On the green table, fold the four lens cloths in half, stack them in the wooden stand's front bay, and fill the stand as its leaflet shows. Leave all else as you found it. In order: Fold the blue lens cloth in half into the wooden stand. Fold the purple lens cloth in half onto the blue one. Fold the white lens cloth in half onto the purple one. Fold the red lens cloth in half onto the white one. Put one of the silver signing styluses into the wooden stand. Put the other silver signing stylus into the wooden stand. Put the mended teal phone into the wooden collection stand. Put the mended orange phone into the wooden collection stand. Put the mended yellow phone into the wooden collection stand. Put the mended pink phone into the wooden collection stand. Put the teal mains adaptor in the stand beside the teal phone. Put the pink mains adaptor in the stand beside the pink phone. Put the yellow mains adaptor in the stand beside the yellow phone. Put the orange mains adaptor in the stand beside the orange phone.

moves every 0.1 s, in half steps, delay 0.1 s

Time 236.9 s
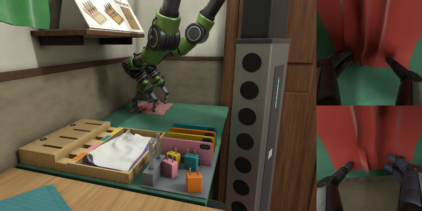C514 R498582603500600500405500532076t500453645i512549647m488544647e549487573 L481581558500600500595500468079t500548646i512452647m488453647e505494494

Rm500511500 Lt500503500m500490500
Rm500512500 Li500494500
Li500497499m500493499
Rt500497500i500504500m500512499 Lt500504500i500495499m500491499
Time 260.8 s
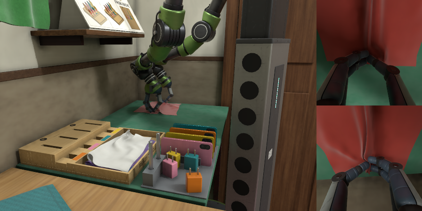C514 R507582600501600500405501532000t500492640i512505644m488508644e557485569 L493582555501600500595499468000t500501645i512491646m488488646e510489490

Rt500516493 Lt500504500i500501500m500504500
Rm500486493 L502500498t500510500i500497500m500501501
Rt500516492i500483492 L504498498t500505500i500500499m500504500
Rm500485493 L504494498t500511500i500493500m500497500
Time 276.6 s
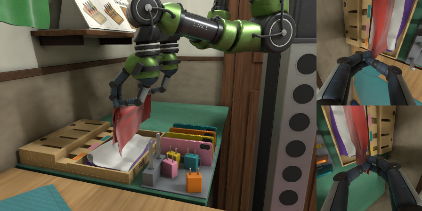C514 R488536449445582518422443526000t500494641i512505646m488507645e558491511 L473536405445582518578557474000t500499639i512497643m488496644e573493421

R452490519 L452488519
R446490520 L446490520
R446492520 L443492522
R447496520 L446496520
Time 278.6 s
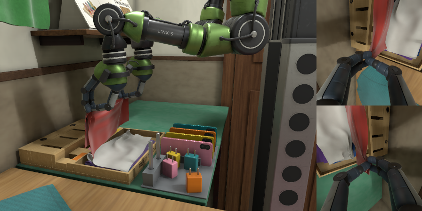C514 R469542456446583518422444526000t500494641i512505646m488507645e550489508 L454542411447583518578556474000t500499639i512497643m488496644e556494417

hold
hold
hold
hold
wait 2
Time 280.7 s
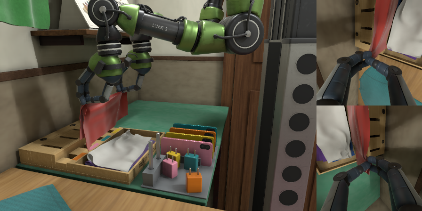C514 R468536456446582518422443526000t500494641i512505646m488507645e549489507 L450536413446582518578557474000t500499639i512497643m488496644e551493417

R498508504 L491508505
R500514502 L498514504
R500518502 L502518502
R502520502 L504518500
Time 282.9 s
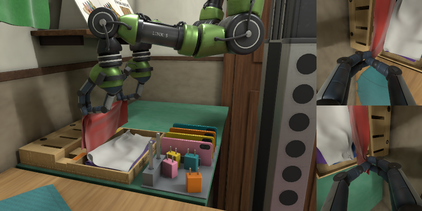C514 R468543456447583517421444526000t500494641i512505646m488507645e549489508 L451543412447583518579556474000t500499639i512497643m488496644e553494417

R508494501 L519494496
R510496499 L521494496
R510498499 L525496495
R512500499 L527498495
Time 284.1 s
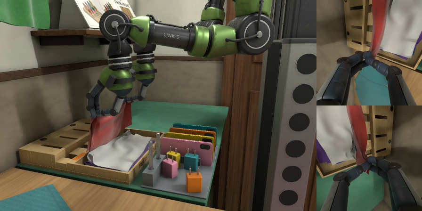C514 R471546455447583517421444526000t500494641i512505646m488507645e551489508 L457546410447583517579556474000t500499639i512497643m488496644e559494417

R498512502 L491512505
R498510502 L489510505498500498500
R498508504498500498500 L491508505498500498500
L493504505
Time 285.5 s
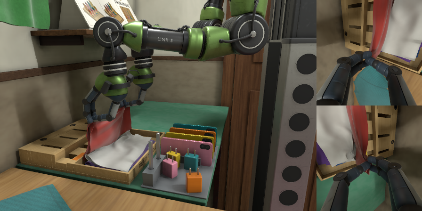C514 R470550455448584517420446526000t500494641i512505646m488507645e549489508 L454550411449584517580554473000t500499639i512497643m488496644e555494417

R502514502 L500514502500500498500
R506516501498500496500 L504516500498500496500
R510516497498500496500 L510514497
R517514496498500496500 L517514496498500496500
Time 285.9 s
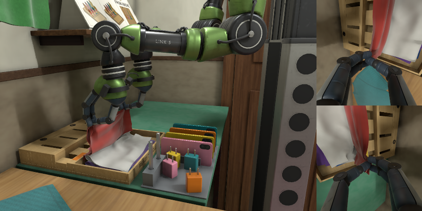C514 R470552455450585517419447527000t500494641i512505646m488507645e549489507 L454552411450585517581553473000t500499639i512497643m488496644e554494417

R523514494499500494500 L523516494499500494500
R525516495497500494500 L525516495497500494500
R523518494497500494500 L525518495497500494500
R523520496497500492500 L525520495497500492500
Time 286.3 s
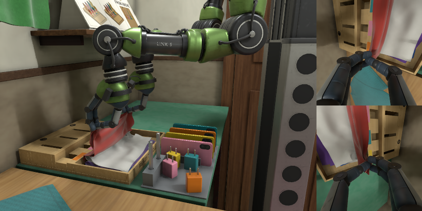C514 R473555454453587516418450527000t500494641i512505646m488507645e549489507 L457555410453587516582550473000t500499639i512497643m488496644e555494417

R523522496497500492500 L523520494497500492500
R521522496497500490500 L523520496497500492500
R519520496497500492500 L521520496497500492500
R517516496497500492500 L519516496497500492500
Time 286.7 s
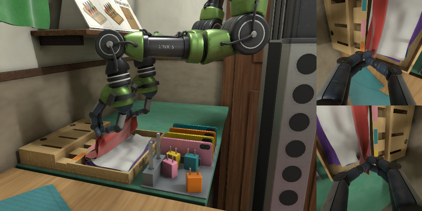C514 R476559453457589515415454528000t500494641i512505646m488507645e549489507 L461559409457589515584546472000t500499639i512497643m488496644e556494417

R512512497 L514512498
R508506499 L510506499498500496500
hold
hold
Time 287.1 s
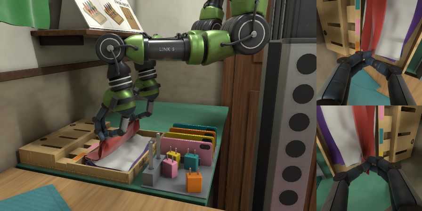C514 R478561453459590514414457528000t500494641i512505646m488507645e549489507 L463561408460591514586542471000t500499639i512497643m488496644e556494417

hold
hold
R504502502498500498500 L504500500
R508506501498500496500 L506504501498500498500
R512510499497500494500 L510510499498500496500
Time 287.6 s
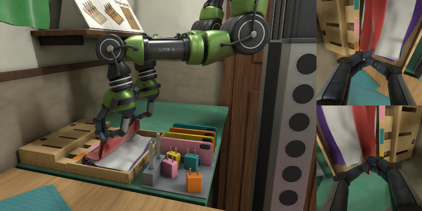C514 R478561452460591513414458528000t500494641i512505646m488507645e549489507 L463561408460591513586542471000t500499639i512497643m488496644e556494417

R514514498497500494500 L514514498497500494500
R516520498497500492500 L517518496497500492500
R519522496495500489500 L519522496495500489500
R521524496495500487500 L521524496495500487500
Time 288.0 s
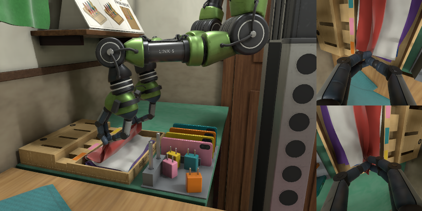C514 R481564452465593512412463529000t500494641i512505646m488507645e548488507 L466564407464593512588537471000t500499639i512497643m488496644e555494417

R521524496495500487500 L521524496495500487500
R521524496495500487500 L523524494495500487500
R523524496495500487500 L523524494495500487500
R523524494495500487500 L523522494495500487500
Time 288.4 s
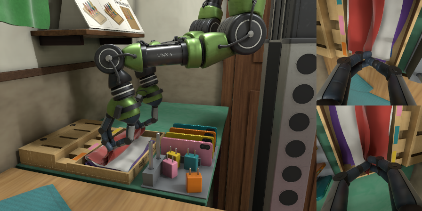C514 R484568451471595509410470530000t500494641i512505646m488507645e547488506 L469568406471595509590530470000t500499639i512497643m488496644e554494417

R523524496495500487500 L521522496497498490500
R519522496495500489500 L519520496497498490500
R516520498497500492500 L516520498497500492500
R512516497497500492500 L512516497497500492500
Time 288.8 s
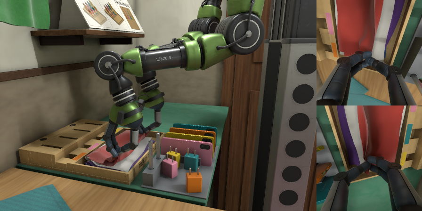C514 R487572450477597507408476531000t500494641i512505646m488507645e546487505 L472572405477597508592524470000t500499639i512497643m488496643e552493417

R510514497 L510514499
R508510499498500496500 L508510499498500496500
hold
R506504501
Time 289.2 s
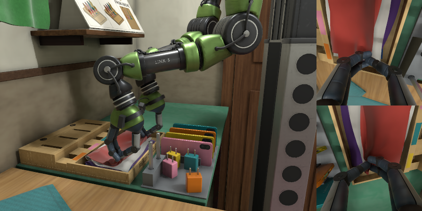C514 R488574449480598506407479531000t500494641i512505646m488507645e545487504 L473574405480598507593521469000t500499639i512497643m488496643e551493416

hold
hold
R502498502
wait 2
Rt500515492i500483491m500486493 Lt500489494i500511494m500512494
R500498502t500505498i500494496m500495497 L502498502498500498500t500499500i500503499m500503499
Rt500494503i500506500m500505501 Lt500512505i500492502m500492502
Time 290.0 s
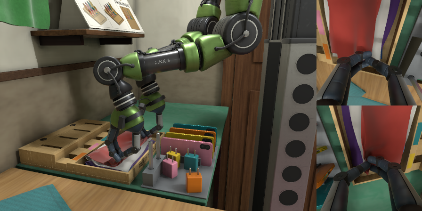C514 R488575449480598506407479531000t500494641i512505646m488507645e545487504 L473574405480598507593521469000t500499639i512497643m488496644e551493416

R498496502t500490504i500511501m500509502 L500498502t500515506i500489503m500490503
Rt500485505i500514501m500512502 L500498502500500500500t500518505i500486502m500487502
R498496504t500489503i500511501 L500498502
Rt500495501i500505501m500505501 L500498502
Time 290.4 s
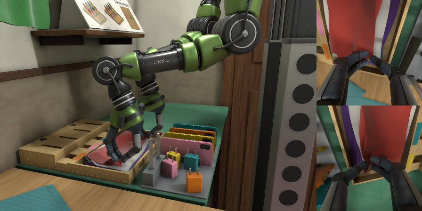C514 R488574449480598506407479531015t500483645i512516646m488516646e545487504 L473574405481598506593520469012t500515645i512486646m488486646e550493416

Ri500501500 Lt500503500
R502494502 L500494502
R500490502 L502490502t500501500i500499500m500499500
R500486502 L500486502500500502500
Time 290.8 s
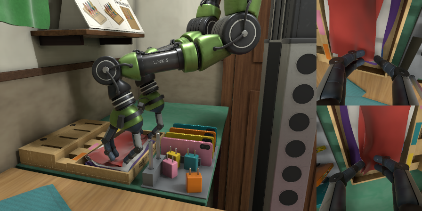C514 R488574450480598506407479531021t500480646i512518647m488519647e545487504 L473574405481598506593520469020t500519645i512482646m488482646e550493416

R500482502502500502500t500499500i500501500m500501500 L500482504502500504500t500501500i500499500m500499500
R500478502503500506500 L498476504501500506500
R498472504503500510500i500502500 L498472504503500508500t500501500i500499500m500499500
R496468504504500515500t500499500 L496466504504500515500t500501500
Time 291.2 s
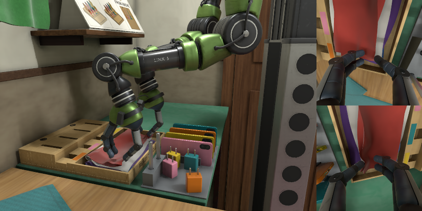C514 R487571450479597507408477531022t500480646i512519647m488519647e546487505 L472571405479597507593523469022t500520646i512481646m488481647e552493417

R491462505506500519500 L494460503506500519500
R491456505508500523500 L491456505508500523500
R491452507507502525500 L491452505507500525500
R489448505509500527500 L489448505509500527500
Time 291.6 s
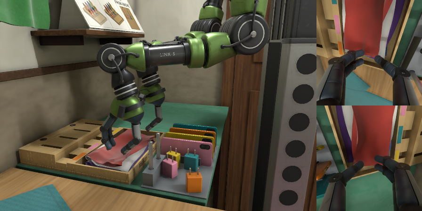C514 R485565450469594510410467530024t500479646i512520647m488520647e550489507 L470565406469594510590533470024t500521646i512480646m488480647e558494417

R489448505509500527500 L489446505509500527500
R491460505 L493460505
R496476504 L496476504503500512500
L500490502
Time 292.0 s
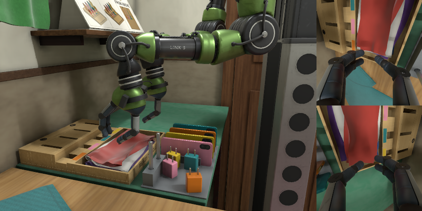C514 R483557451457589514415455528024t500479646i512520647m488520647e553490509 L469558407457589514585545472024t500521646i512480646m488480647e563494418

L502496502500500502500
L502498502
hold
R504496500500500502500 L500496498502498500500i500499500m500499500
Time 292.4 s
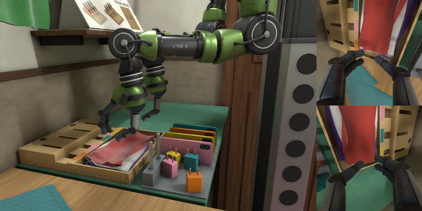C514 R483557451456589515416454528024t500479646i512520647m488520647e553490509 L468557407456589514584546472024t500521646i512480646m488480647e563494418

R504492498498502504500 L499490492504494500500
R507486495495502508500 L496482481508486503500t500501500
R511476489493502511500 L493474471511478505500i500499500m500499500
R514466483489502513500m500501500 L490466461515472506500t500502500i500498500m500498500
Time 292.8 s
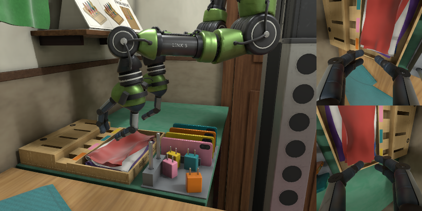C514 R483555450453587513418452530024t500479646i512520647m488520647e555491510 L467555404454588515585548479025t500522646i512479646m488479647e563494418

R518458478486500515500 L489458453517466508500
R521456476484500516500 L490454447519464508500t500502500
R521456476484500516500 L490452445519462510500
R522462482484500514500t500499500i500501500 L492452447519462510500i500499500m500499500
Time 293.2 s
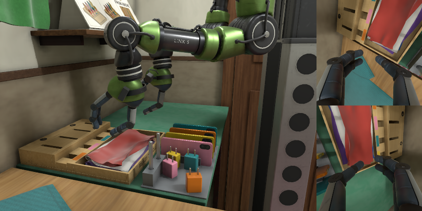C514 R486548446446584507422447534024t500479646i512520647m488520647e559492513 L465548396447584514585553501029t500524646i512478647m488478647e561494418

R519470488485500512500 L491452451519464512500
R519482494487500511500 L493456455519466512500
R516494498489500509500 L492458461517468514500
R516504502489500505500m500501500 L494460463517468514500
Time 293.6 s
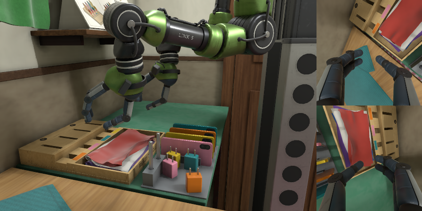C514 R489545444441581501425445538025t500478646i512521647m488521647e563493517 L463541388440579512579557523030t500524646i512477647m488477647e560494417

R514508502489500505500 L496460465517468514500
R518510500490498503500 L496460463517468514500
R521510496488496503500 L498460464517468514500
R523510494486496500500 L498460462515466514500
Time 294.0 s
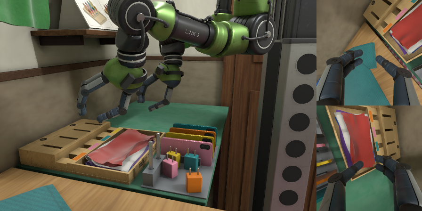C514 R491546444439579496426446541026t500478646i512521647m488521647e566493520 L462535382432573507569559542030t500524646i512477647m488477647e560494417

R523510490484494498500 L498460462515466514500
R524508486482494498500t500499500i500501500 L500460462517466514500
R526508483480494498500 L502460462516466516500
R528506481480492498500 L502460462516466516500
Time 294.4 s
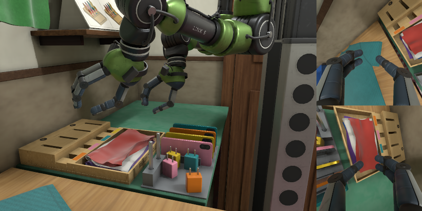C514 R495548441441579486424451543027t500477646i512522647m488521647e569494524 L461528375426567500554560559030t500524646i512477647m488477647e560494417

R531502477478492498500 L504460462516466516500
R531500475476492497500m500501500 L504460462516466516500
R533496471474492495500 L506462462518466516500
R531492469472490495500 L506462464518466516500
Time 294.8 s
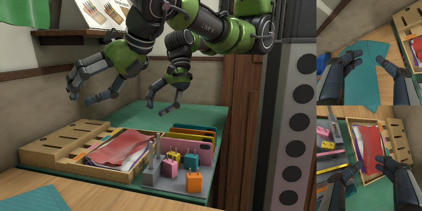C514 R499548437443578474422457546028t500477646i512522647m488522647e571494527 L462522369421561492537557574030t500524646i512477647m488477647e561494418

R532490467470490497500 L508462467520466516500
R530486467470492497500 L508464467520464516500
R530482465468492497500 L509466469521464514500
R528476463466492496500t500499500i500501500 L509466471523464515500
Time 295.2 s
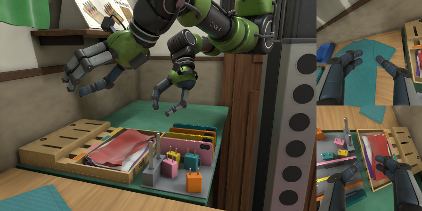C514 R504546430446573459419467548028t500477646i512522647m488522647e573494529 L462516363419556483516550585030t500524646i512477647m488477647e562494419

R528472465464494498500 L511466473522464517500
R524468464464494498500 L511466475524464517500
R522462464464496498500 L511468475524464517500
R518458464462496500500 L511470477526466517500
